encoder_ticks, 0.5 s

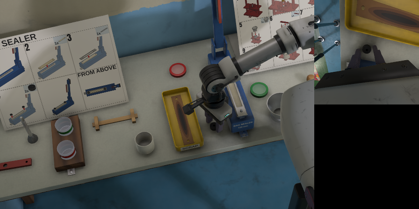R joints 22 95 -107 118 -94 72 -20, 585 244 25, 0 1 -100, 89 45 1, 36. Torso joints 657. Camera -313 453 1384, 60 -3 -80, -19 -98 -10
2296,3130,828,3393,979,2869,1816,36,657

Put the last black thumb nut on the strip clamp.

2292,3124,817,3389,970,2861,1770,0,657
